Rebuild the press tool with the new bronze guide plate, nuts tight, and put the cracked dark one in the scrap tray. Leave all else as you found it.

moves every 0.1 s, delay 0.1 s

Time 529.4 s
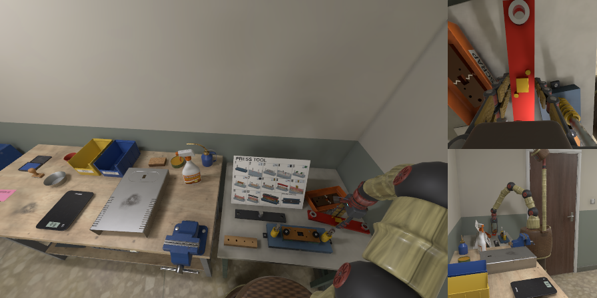C543 R649715340500600501473501404049e597569289

R493456497500500499500
R487450495
R478449493500498500500
R470454490500497501500
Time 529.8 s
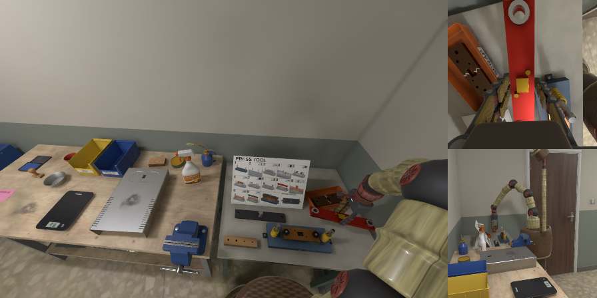C543 R646700339501600501473501404049e590560283

R462462488499496500500
R456469487499496500500
R451477485500496501500
R449481484500495501500
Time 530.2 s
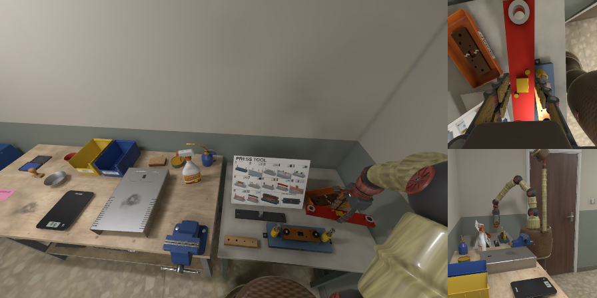C543 R631684335501600501479501402049e576550273

R449484483499495501500
R449485484499495501500
R453490485500496501500
R458497487500496501500
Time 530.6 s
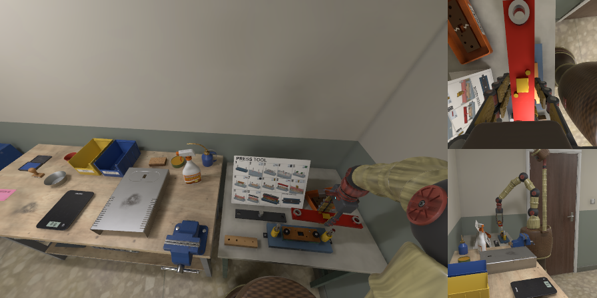C543 R610678329501600501485501401049e563544261

R467508490
R477517493499498501500
R488521496
R495519497500499501500
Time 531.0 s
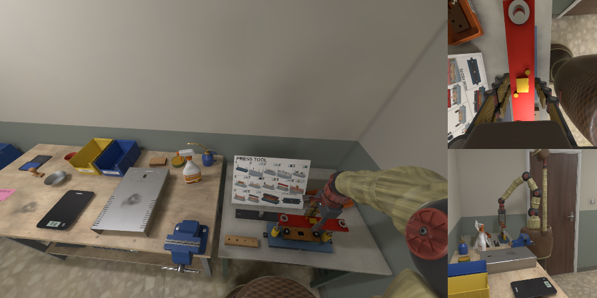C543 R597682326501600500489500401049e558543258

R499510498
hold
hold
hold
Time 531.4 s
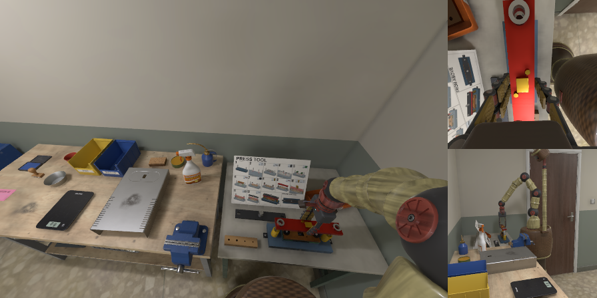C543 R595689325500600500490500400049e559545260

R499496499
hold
hold
R500503499
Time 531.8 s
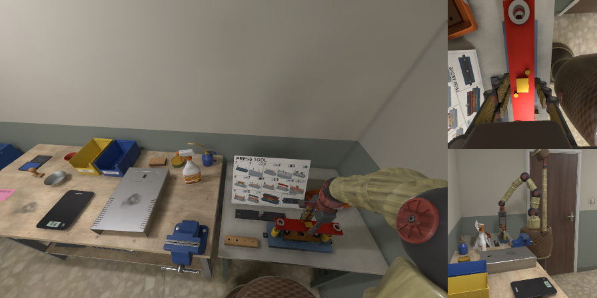C543 R595689325500600500490500400049e559545260

R500511499
R500515499
R500514500
R500514499501500500500
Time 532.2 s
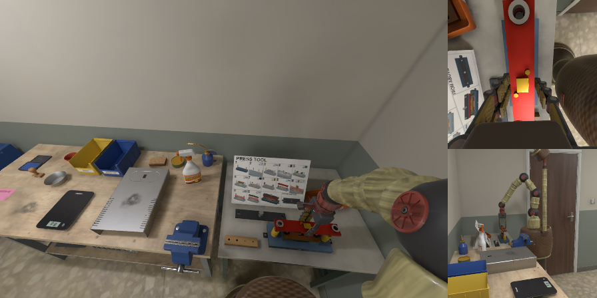C543 R595694325500600500490500400049e561546264

R500511499
R499505498
hold
hold
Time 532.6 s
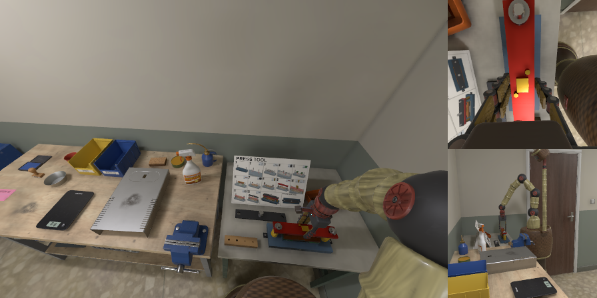C543 R595700325500600501490501400049e563548267

R500496499
hold
hold
hold
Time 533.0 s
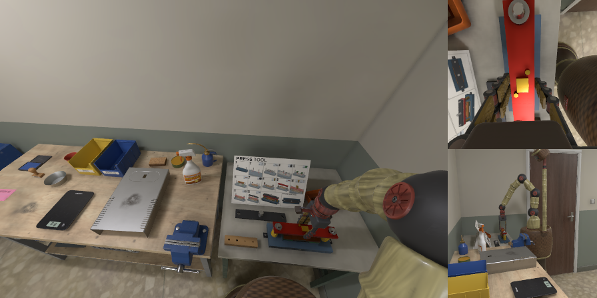C543 R595700325500600501490501400049e564548268

R500496499
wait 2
R500497500
R500498500
R500501500
R500503499
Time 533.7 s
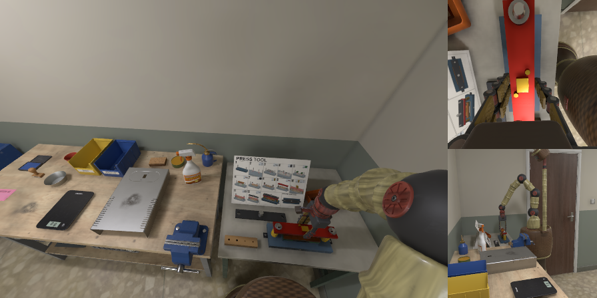C543 R595701325500600501490501400049e564549268

R500505499
R500504499
R500501499
R500498499
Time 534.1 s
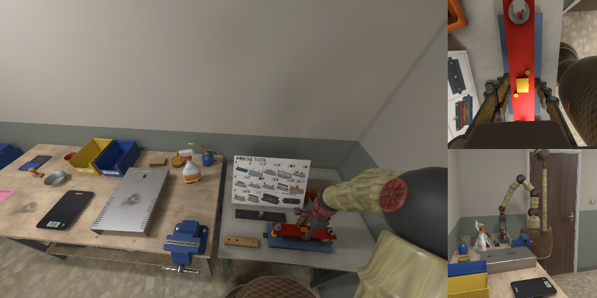C543 R595704325500600501490501400049e565550271

hold
hold
R500500499500500500515
R500499499
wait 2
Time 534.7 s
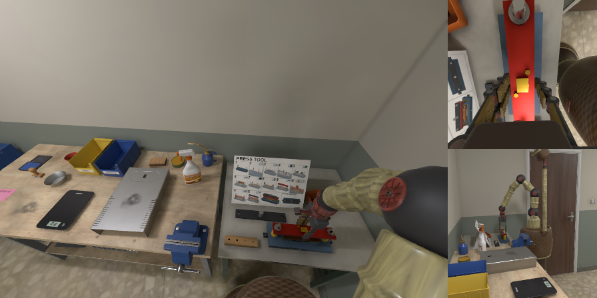C543 R596704325500600501490501400050e566550271

hold
R499498498
hold
hold
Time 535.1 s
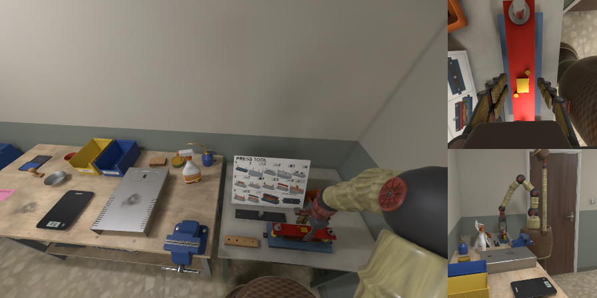C543 R595704325500600501490501400064e565550271

hold
R498487500
R496475502
R489469506
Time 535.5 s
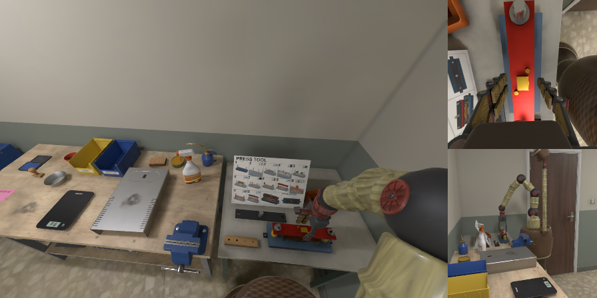C543 R595701325500600501490501400064e564549269

R481472511
R471480519
R463489526
R458496529
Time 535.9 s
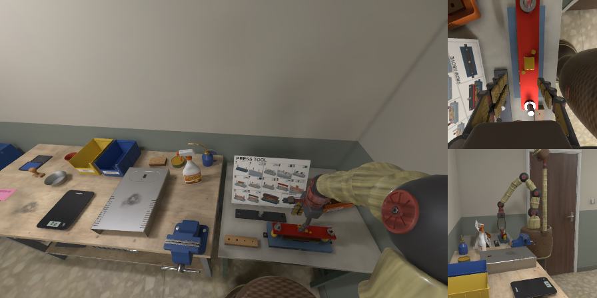C543 R585691332500600501490501400064e559546265

R456500530
R455505530
R456512528
R461522525501501501500
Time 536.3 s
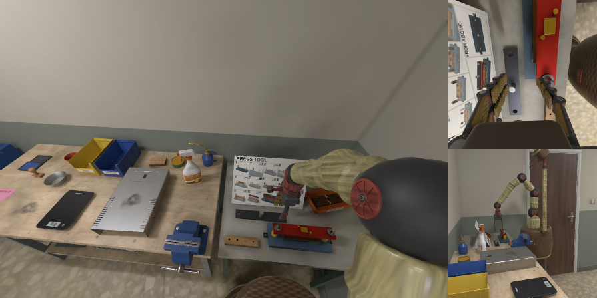C543 R567692345501600500490500400064e555547272

R468532521
R477541515501500501500
R486545509
R493538504
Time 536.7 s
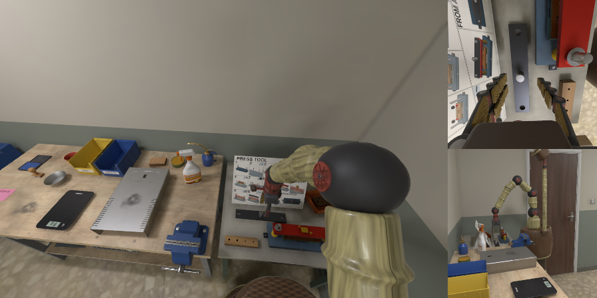C543 R554707353501600500490500401064e551554286

R498527500
R501513499
hold
hold
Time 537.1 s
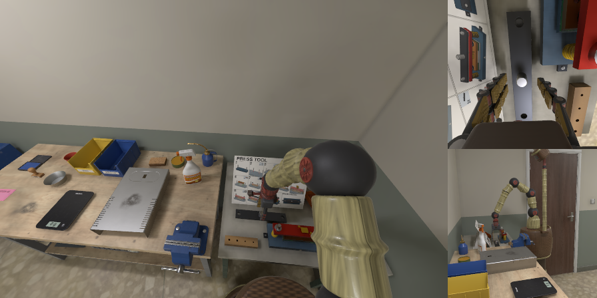C543 R553717354500600500490500401064e551561295

hold
hold
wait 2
R502499499
hold
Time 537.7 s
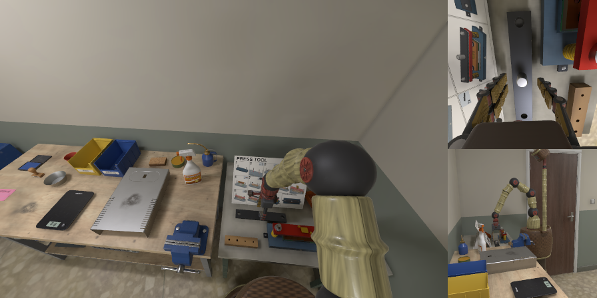C543 R553717354500600501490501401064e551561295

hold
hold
R500507499
R500517500
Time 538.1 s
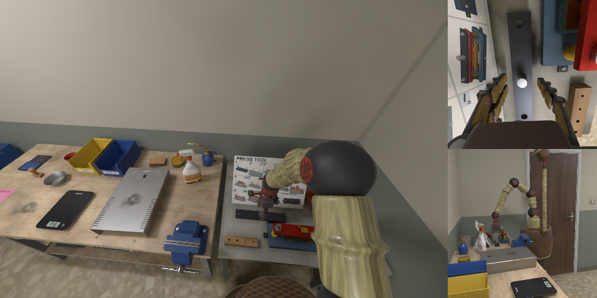C543 R553718354500600501490501401064e551561295

R501521500
R501518500500500500473
R501510498
R501503498
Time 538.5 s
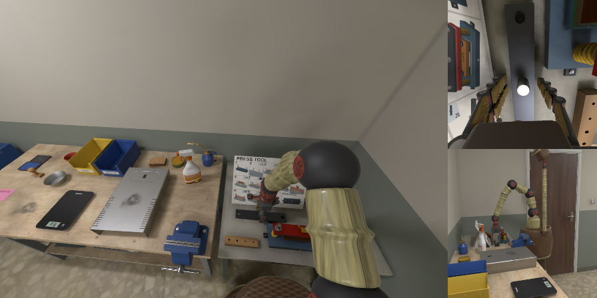C543 R553726354500600500490500401064e551566301

R501499499
hold
hold
hold
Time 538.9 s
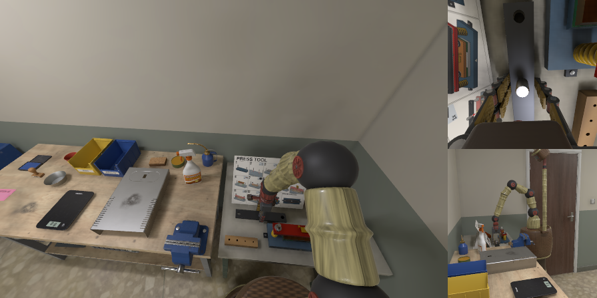C543 R553727354500600500490500401049e551566302

hold
hold
R500491499
R500483499
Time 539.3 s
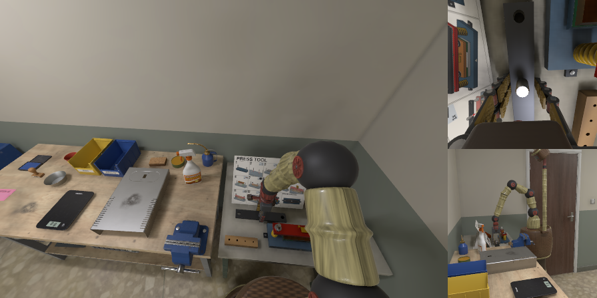C543 R553727354500600500490500401049e551566302

R501477500
R501477500
R501480499
R501487500
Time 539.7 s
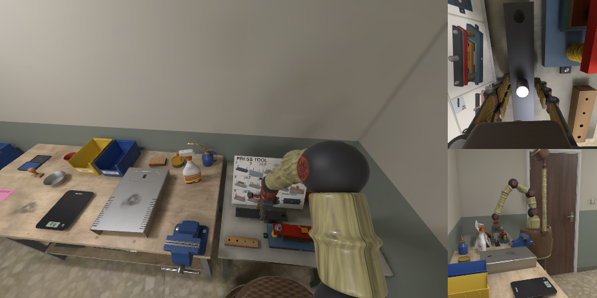C543 R553720353500600500490500401049e551563297

hold
hold
R502483499
R503469497
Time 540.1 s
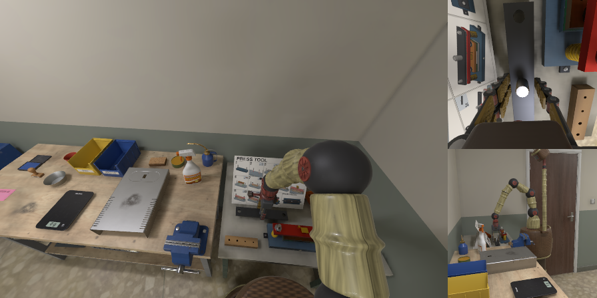C543 R553719353500600500490500401049e551562296

R508455494
R514451489
R523452484
R531457479
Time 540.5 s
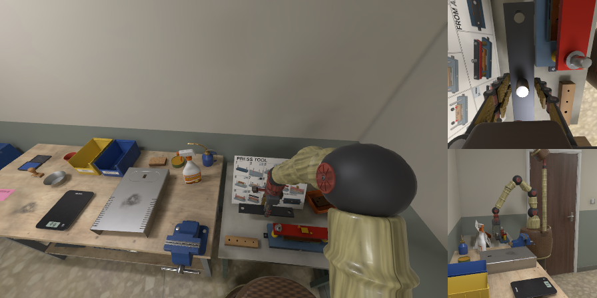C543 R557702351500600501490501401049e552554285

R537466475
R541473472
R543478470
R543479470
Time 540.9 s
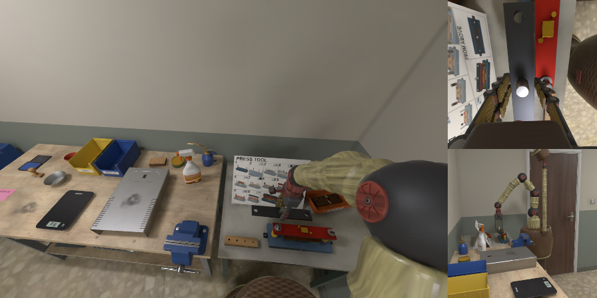C543 R573691340500600501490501401049e555547270

R542479471
R540481472
R533487477
R524494483
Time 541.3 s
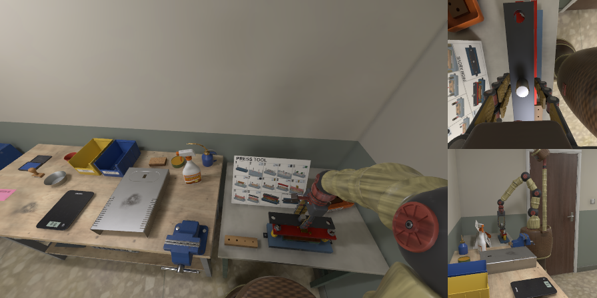C543 R590684328499600501490501401049e557544259

R514503490
R507509495
R502506498
hold
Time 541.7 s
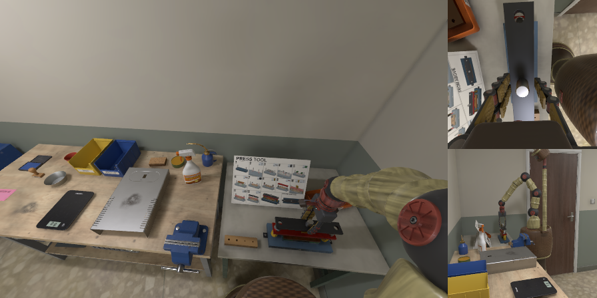C543 R596688325500600500490500401049e559544260

hold
hold
hold
R500495499
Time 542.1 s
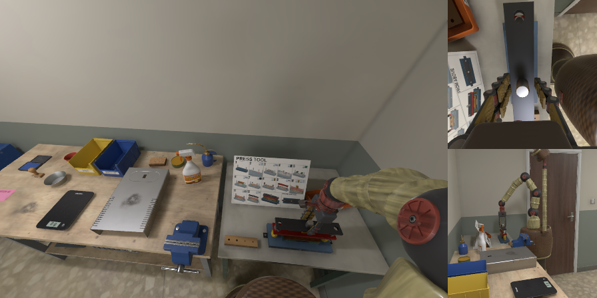C543 R596688325500600500490500401049e559545260

hold
R499495499
hold
hold
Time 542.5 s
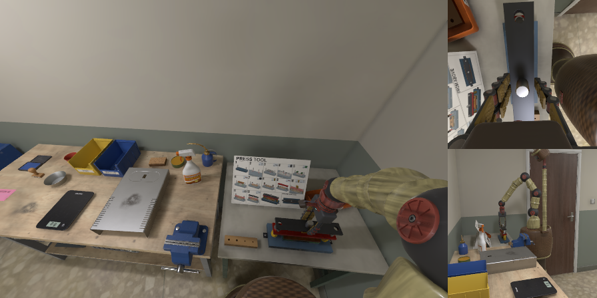C543 R595689325500600500490500401049e559545260

hold
R499501499500499500500
R499507499
R499510498
R500509499
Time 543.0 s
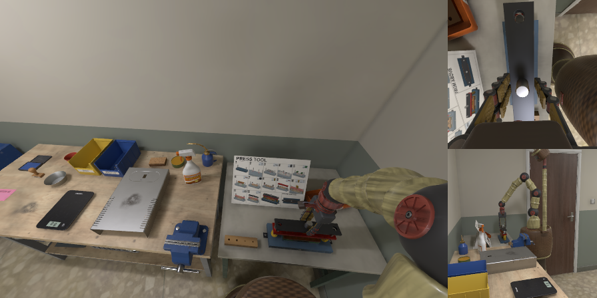C543 R595691325500600500491500400049e560545262

R500510498
R499508499
R499502499
hold
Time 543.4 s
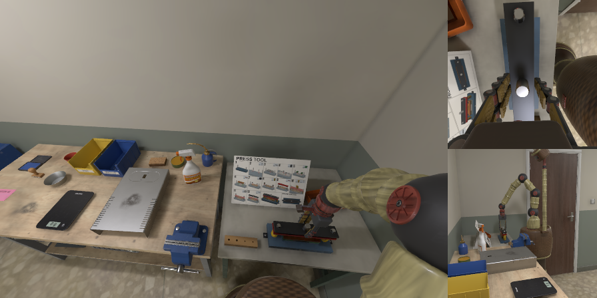C543 R595698324500600500490500400049e563548266

hold
R499500499500500500515
R500499499
hold
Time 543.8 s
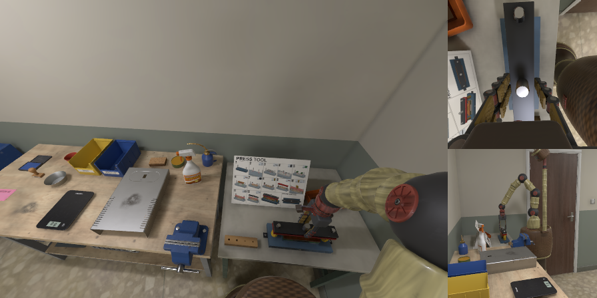C543 R596698325500600500491500400049e563548267

hold
R499499498
hold
hold
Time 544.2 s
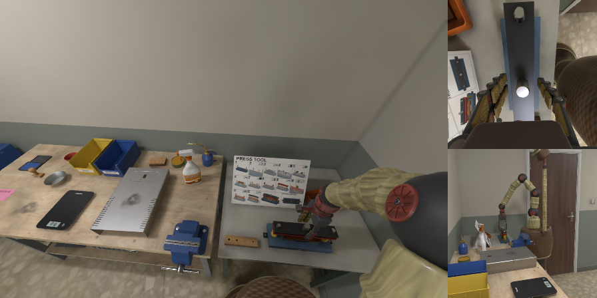C543 R596698325500600500491500400064e563548267

hold
hold
R500488499
R500477499
R500464497
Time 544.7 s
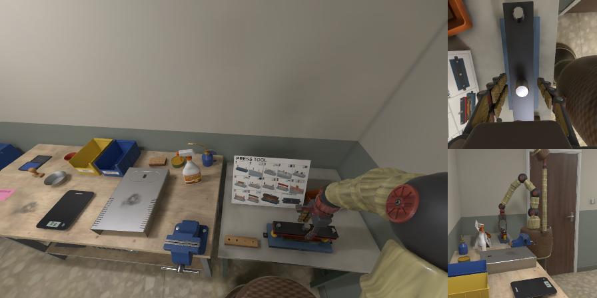C543 R595696325500600500491500400064e562547265

R499457495
R499455492
R499459489500500500536
R499467489
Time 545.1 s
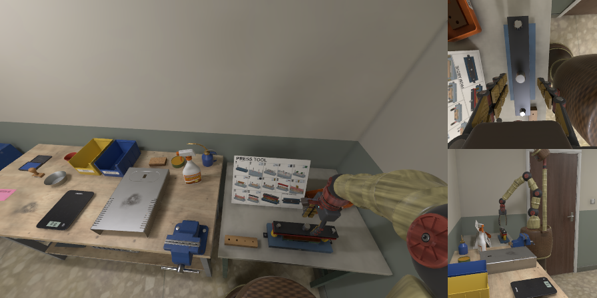C543 R595680323501600501491501400064e556542254

R499476492499500501500
R500488495
hold
R500499499
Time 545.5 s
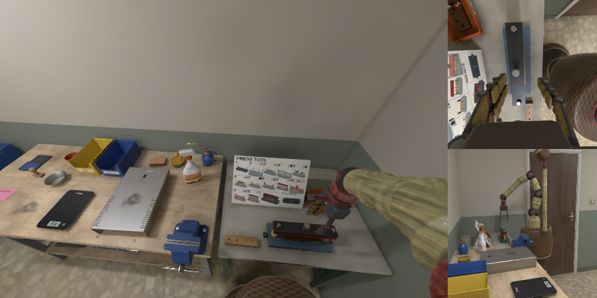C543 R595669321500600501491501400067e552540246

hold
hold
R500499498
hold
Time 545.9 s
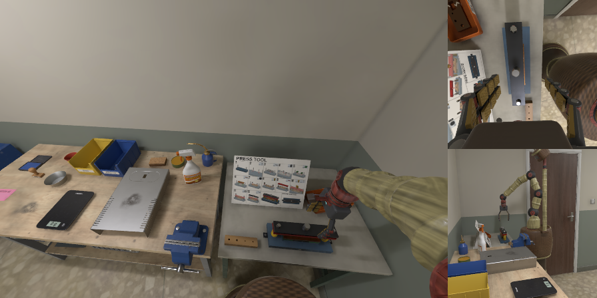C543 R595669320500600500491500400099e552540246

hold
hold
hold
hold
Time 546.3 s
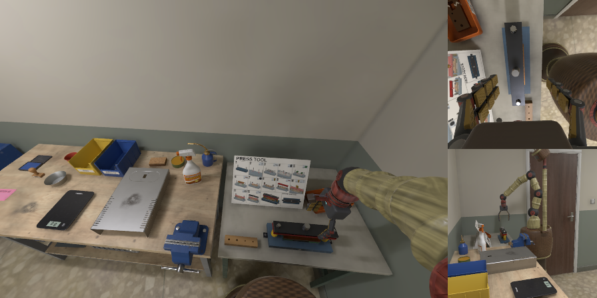C543 R595670320500600500491500400100e552540246

hold
hold
hold
hold
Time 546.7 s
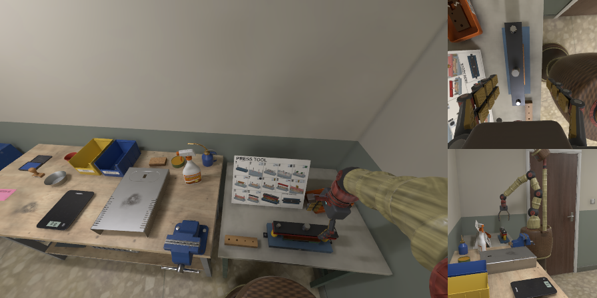C543 R595670320500600500491500400100e552540246

done
